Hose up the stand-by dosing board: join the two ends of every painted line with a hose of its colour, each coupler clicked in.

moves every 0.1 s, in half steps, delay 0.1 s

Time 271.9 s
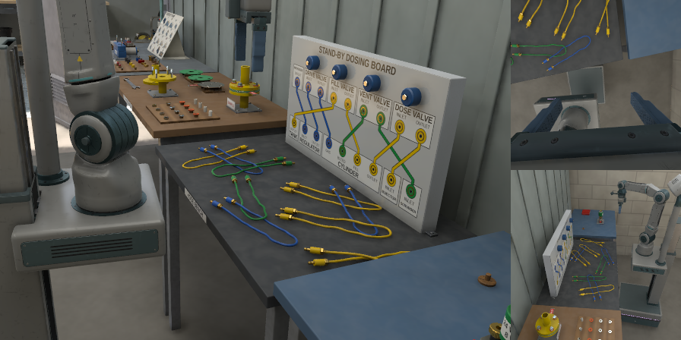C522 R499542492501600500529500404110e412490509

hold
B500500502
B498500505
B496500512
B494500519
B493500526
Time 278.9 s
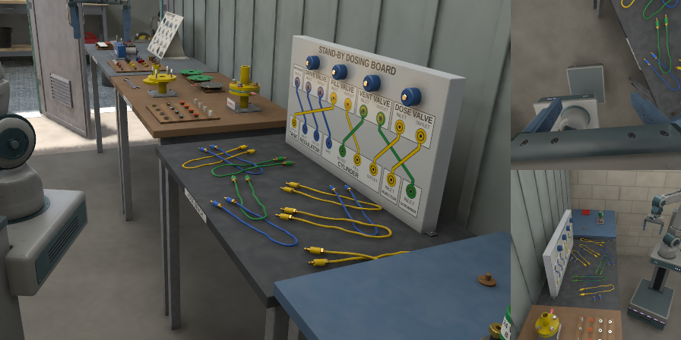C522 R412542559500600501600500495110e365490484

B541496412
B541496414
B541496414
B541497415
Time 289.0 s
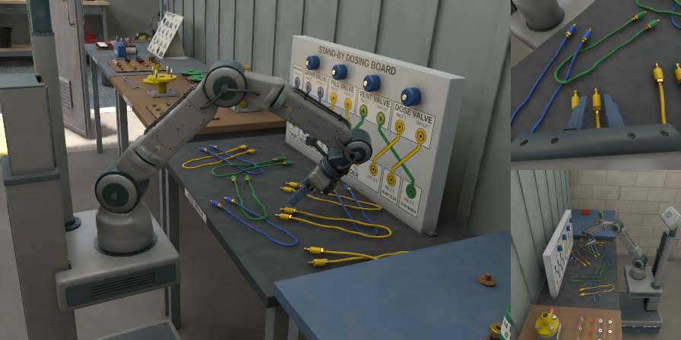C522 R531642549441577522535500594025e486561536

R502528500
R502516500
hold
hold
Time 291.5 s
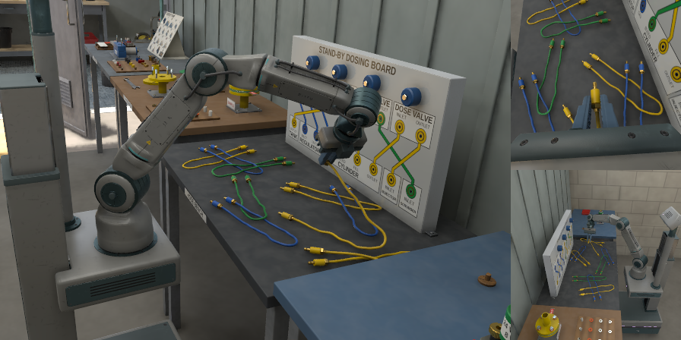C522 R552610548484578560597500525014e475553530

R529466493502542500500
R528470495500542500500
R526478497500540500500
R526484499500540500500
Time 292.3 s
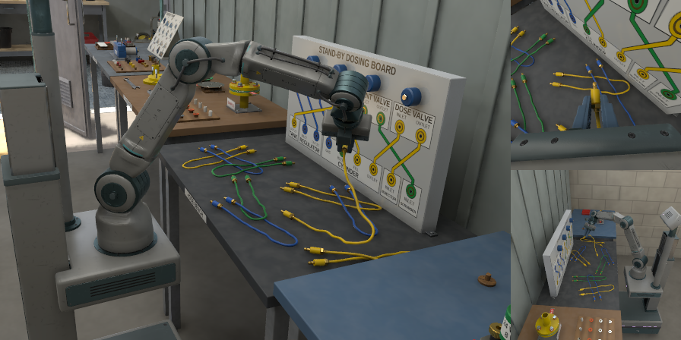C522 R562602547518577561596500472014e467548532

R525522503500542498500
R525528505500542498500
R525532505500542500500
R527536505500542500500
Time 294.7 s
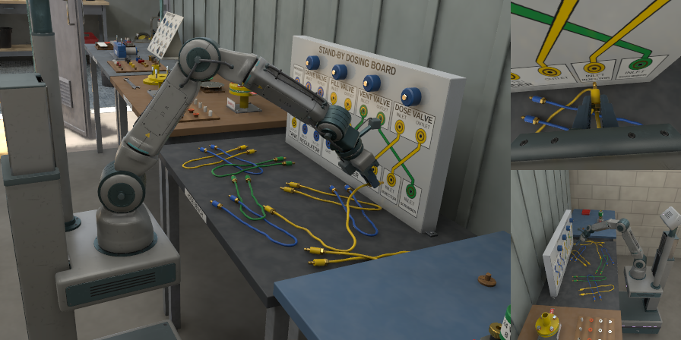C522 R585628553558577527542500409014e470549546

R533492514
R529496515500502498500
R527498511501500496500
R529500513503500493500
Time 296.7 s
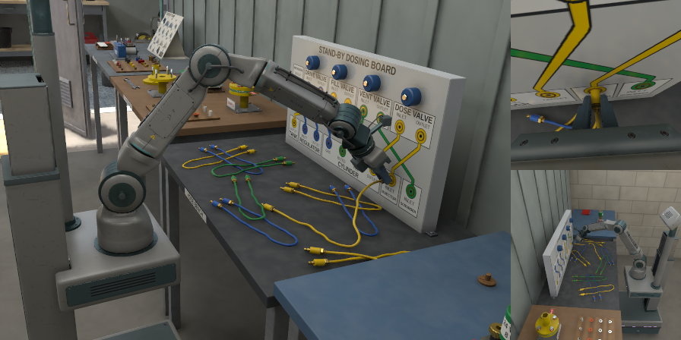C522 R594626557561575526540499408014e476553548

hold
hold
hold
hold
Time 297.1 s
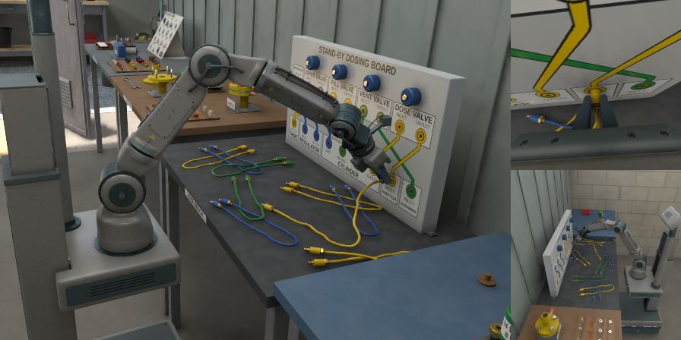C522 R594626557561575526540499408014e476553548

R496500499500500502500
hold
hold
hold
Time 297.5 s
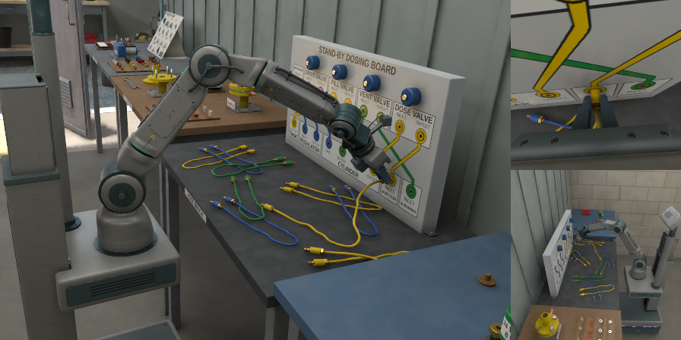C522 R594626557561575526540499408014e476553548

hold
hold
hold
hold
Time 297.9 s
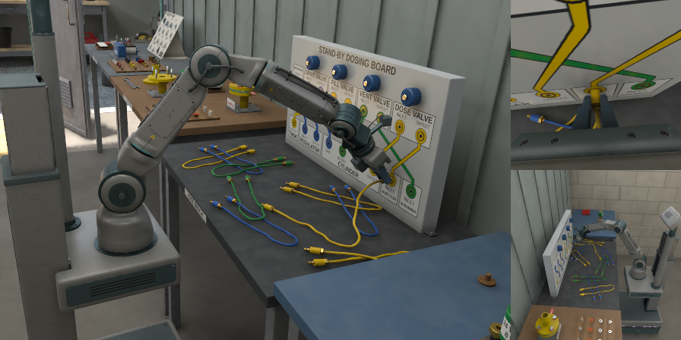C522 R594626557561575526540500408014e476553548

hold
R496500499500500502511
hold
hold
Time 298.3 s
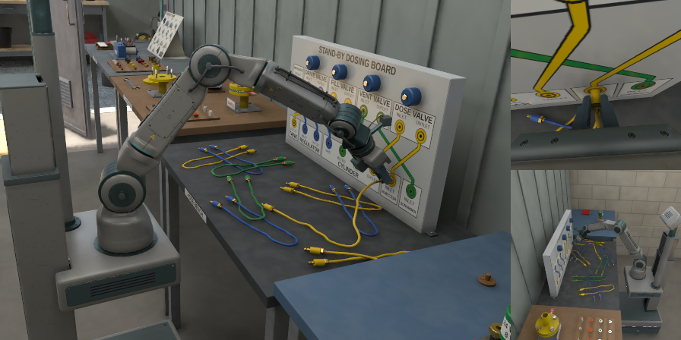C522 R594626557560575526540500408024e476553548

hold
R484488493500494500500
R458464483500484500500
R434450476500472500500
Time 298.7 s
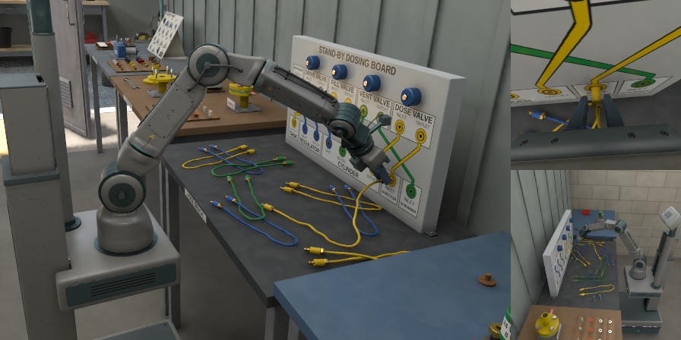C522 R590624555559576528544500410025e473551546

R427458481500464500500
R431478488500460502500
R436494494500458502500
R438502497500458502500
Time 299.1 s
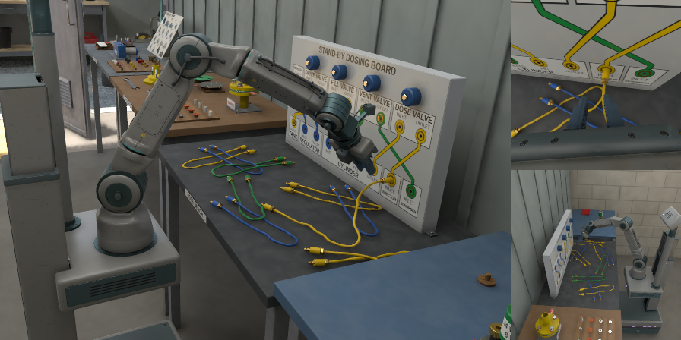C522 R578618552551576541563500422025e466547540

R443508500500458502500
R443508502500458500500
R445510500500458500500
R443510500500458500500
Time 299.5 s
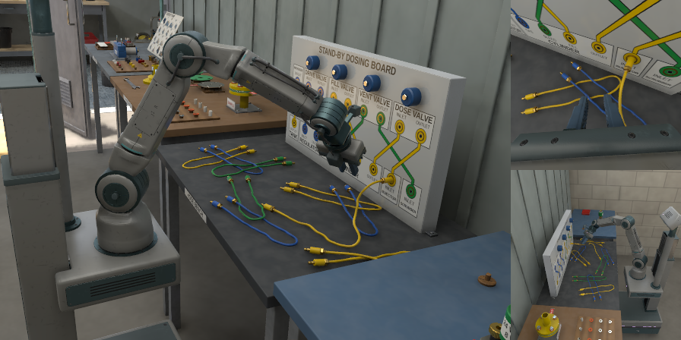C522 R565620553535576555584499446025e463545535

R443512500500460502500
R443510500500460502500
R445510500498458502500e504502499
R445510498498458500500
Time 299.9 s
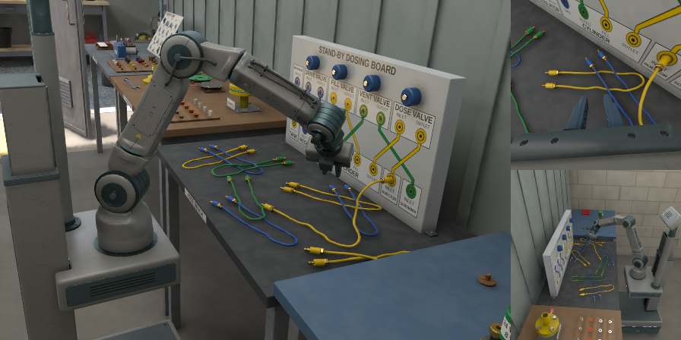C522 R555621553520576561595500469025e463545533

R443510500500458500500
R443510498500460500500
R443510498500458502500
R443510502500458500500
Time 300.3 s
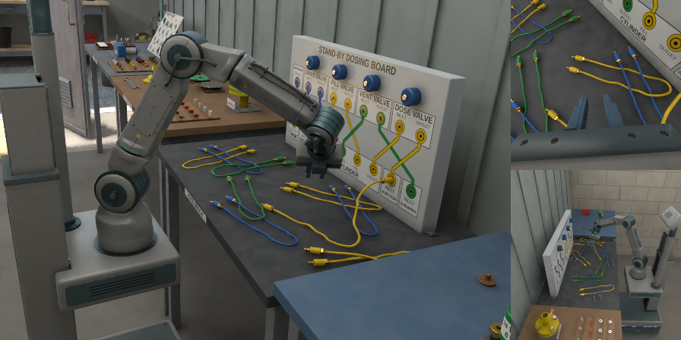C522 R544624553502577564600500497025e463545533

R445510500500458500500
R445510498498460500500
R445510498498460500500
R443510498500458500500
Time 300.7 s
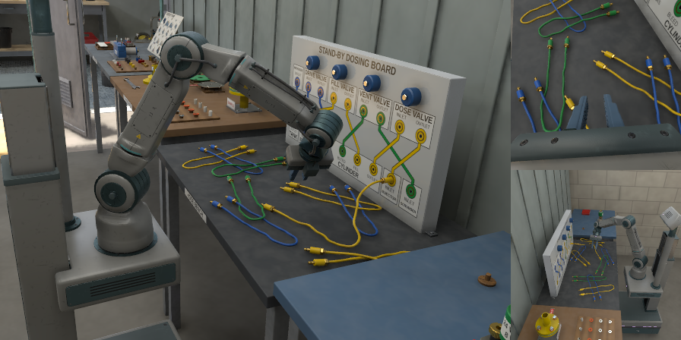C522 R533626553484577561597500526025e463545532

R445512498500458500500
R451518497500458500500
R455526498498458500500
R461540499498460500500
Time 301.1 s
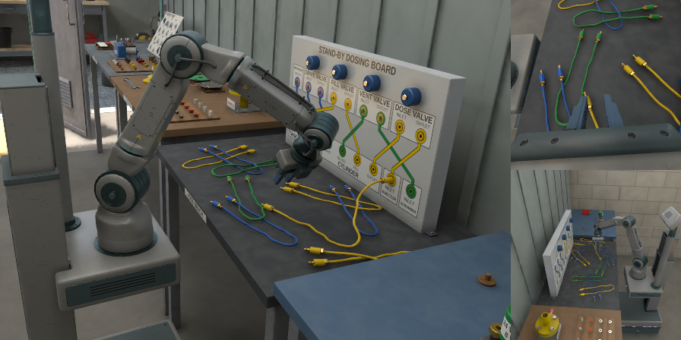C522 R522629552467578554585499552025e463545533

R473556499500460500500
R486552499500468500500
R494530499500482500500
hold
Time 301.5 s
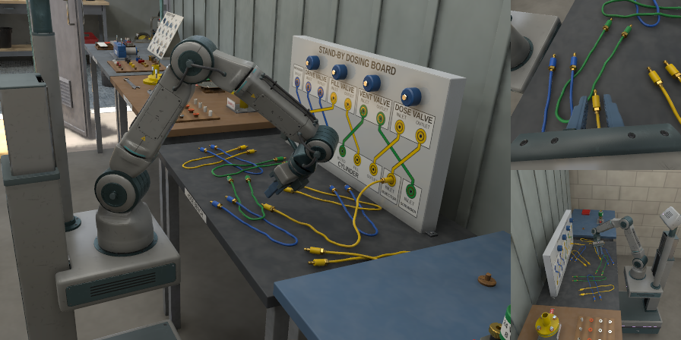C522 R517638552455578544570500572025e468548533

R498498498500500500500
hold
R500504500
R502522500503498504500
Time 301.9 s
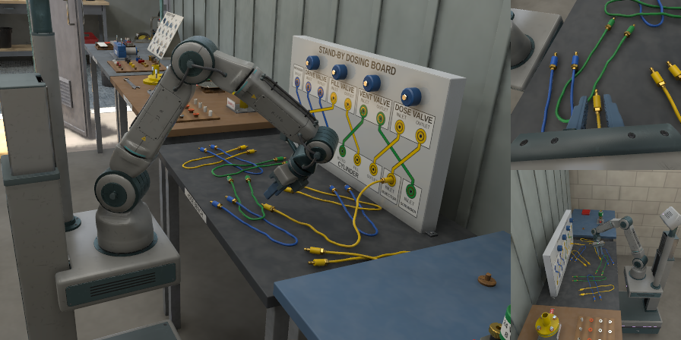C522 R517639552455578544569500572025e468548533

R502542500505498505500
R504548497
R500540498
R498524500
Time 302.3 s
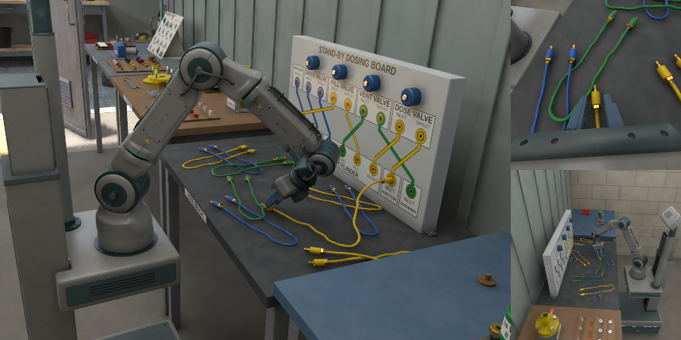C522 R517646552453576545569500573025e473551532

R500514500
hold
R500502500
R500500500500500500475
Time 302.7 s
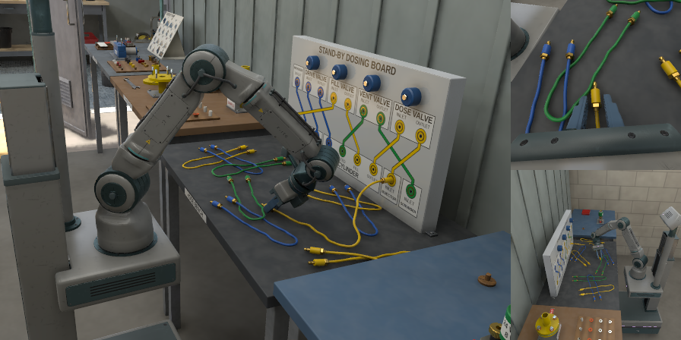C522 R517649552453576545569500573025e475552532

hold
hold
hold
R500492500
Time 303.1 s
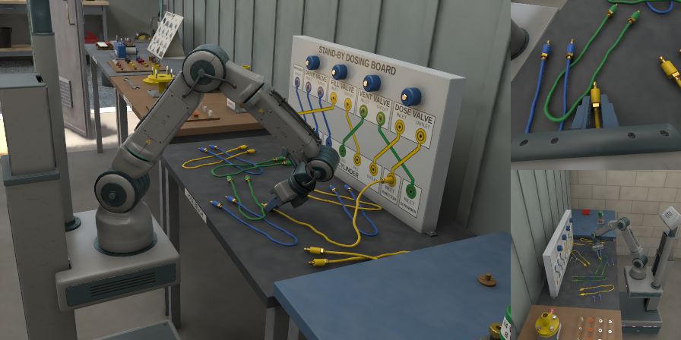C522 R517649552453576545569500573015e475552532

R504460499500508500500
R508424499500520500500
R519408494500532500500
R533414490500538500500
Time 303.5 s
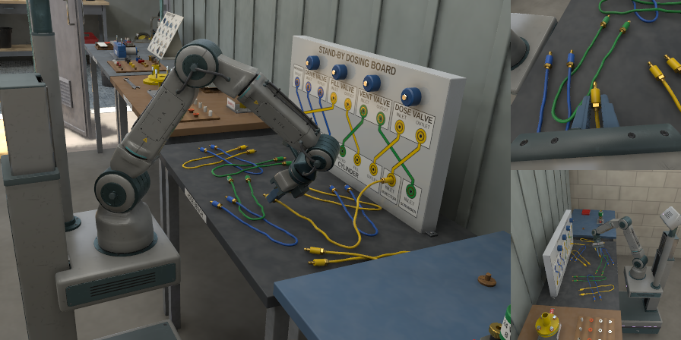C522 R519637551459576550577500564015e468548532

R546432487500540502500
R552446486500540500500
R554458486500542500500
R556462483500542500500
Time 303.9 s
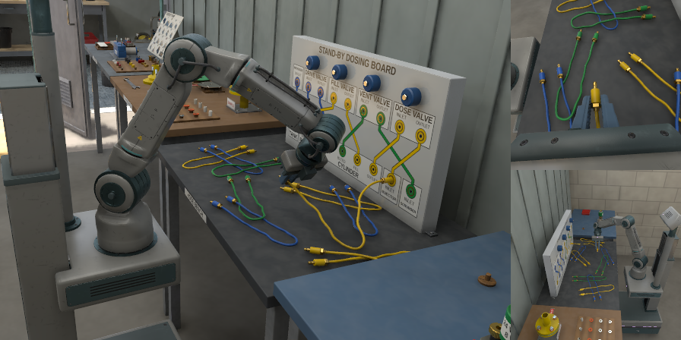C522 R529625548474576560592500540015e465546531

R556464482500542500500
R558464483500540500500
R556462482500542500500
R556464483500542500500
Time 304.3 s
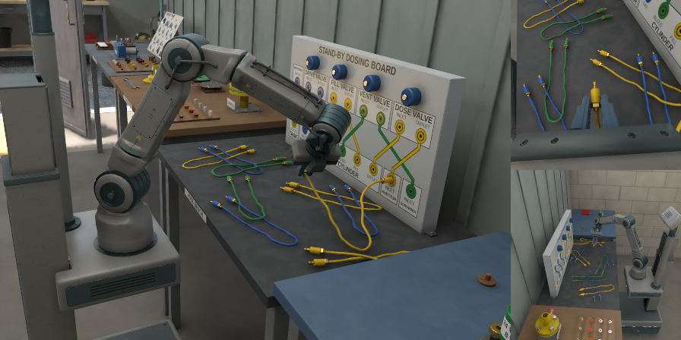C522 R538618545489576564599500516015e464546530

R556464482500542498500
R558462483498542498500
R556462482498542500500
R556462483500540500500
